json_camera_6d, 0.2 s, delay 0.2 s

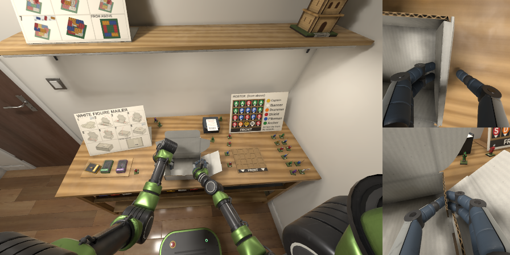R 61 221 931, 8 -34 94, 100 7 -6, 0, tips 0 -7 144, 12 6 146, -12 6 145. L -159 250 921, 13 64 76, -99 12 7, 39, tips 0 28 146, 12 -28 147, -12 -28 147. Base. Head -5 50. Camera 894, 0 -65 -76
{"right": {"position": [0.061, 0.221, 0.931], "rotation": [0.047, -0.937, -0.346, 0.996, 0.071, -0.057], "gripper": 0.000, "thumb": [0.000, -0.007, 0.144], "index": [0.012, 0.006, 0.146], "middle": [-0.012, 0.006, 0.145]}, "left": {"position": [-0.159, 0.250, 0.921], "rotation": [0.042, 0.761, -0.648, -0.990, 0.118, 0.074], "gripper": 0.039, "thumb": [0.000, 0.028, 0.146], "index": [0.012, -0.028, 0.147], "middle": [-0.012, -0.028, 0.147]}, "base": [0.000, 0.000, 0.000], "head": [-0.096, 0.869]}

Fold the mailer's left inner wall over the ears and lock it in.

{"right": {"position": [0.059, 0.228, 0.935], "rotation": [0.044, -0.931, -0.362, 0.996, 0.067, -0.052], "gripper": 0.000, "thumb": [0.000, 0.021, 0.127], "index": [0.012, -0.014, 0.135], "middle": [-0.012, -0.016, 0.134]}, "left": {"position": [-0.160, 0.235, 0.933], "rotation": [0.043, 0.730, -0.682, -0.996, 0.084, 0.027], "gripper": 0.031, "thumb": [0.000, 0.020, 0.146], "index": [0.012, -0.028, 0.147], "middle": [-0.012, -0.027, 0.147]}, "base": [0.000, 0.000, 0.000], "head": [-0.096, 0.869]}
